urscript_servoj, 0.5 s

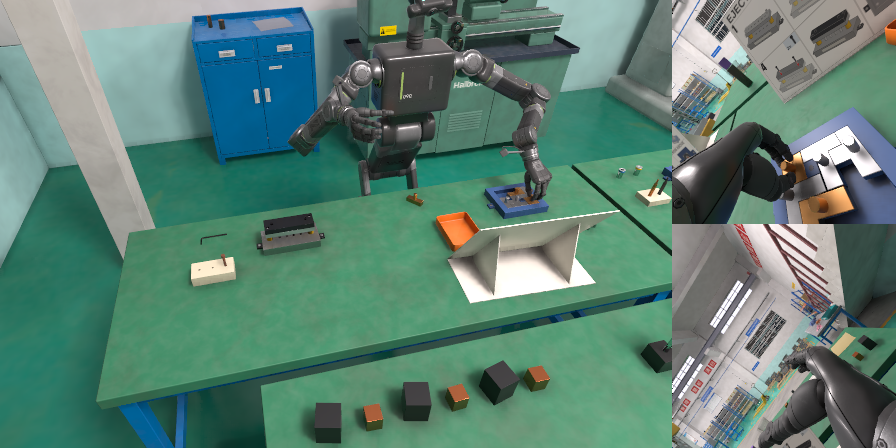R joints 28 48 2 119 -131 36 -78, 522 -280 477, 56 82 14, 81 -57 11, 96, tips 15 -12 123, 21 106 124, 4 106 125, -13 107 122, -28 104 102. L joints 27 62 -43 113 26 -64 56, 462 343 50, 7 8 -99, -99 -15 -8, 13, tips 15 -32 124, 24 -60 126, 6 -59 126, -9 -40 61, -21 -37 55. Torso joints 369. Base. Camera 1629 -641 1081, -75 14 -65, 21 98 -2
servoj([0.4835, 0.8461, 0.0339, 2.0713, -2.2854, 0.6299, -1.3601]) # right
rq_move(0) # right
set_thumb([0.015, -0.012, 0.123]) # right
set_index([0.021, 0.106, 0.124]) # right
set_middle([0.004, 0.106, 0.125]) # right
set_ring([-0.013, 0.107, 0.122]) # right
set_little([-0.028, 0.104, 0.102]) # right
servoj([0.4652, 1.0819, -0.7517, 1.9642, 0.4556, -1.1220, 0.9744]) # left
rq_move(221) # left
set_thumb([0.015, -0.032, 0.124]) # left
set_index([0.024, -0.060, 0.126]) # left
set_middle([0.006, -0.059, 0.126]) # left
set_ring([-0.009, -0.040, 0.061]) # left
set_little([-0.021, -0.037, 0.055]) # left
set_torso([0.369])
set_base([0.000, 0.000, 0.0000])

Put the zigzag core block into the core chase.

servoj([0.4903, 1.0909, -0.7388, 1.9742, 0.4885, -1.1513, 0.9620]) # left
rq_move(181) # left
set_thumb([0.015, -0.025, 0.124]) # left
set_index([0.024, -0.068, 0.126]) # left
set_middle([0.006, -0.068, 0.125]) # left
set_ring([-0.009, -0.040, 0.064]) # left
set_little([-0.021, -0.038, 0.058]) # left
set_base([0.000, 0.000, 0.0002])
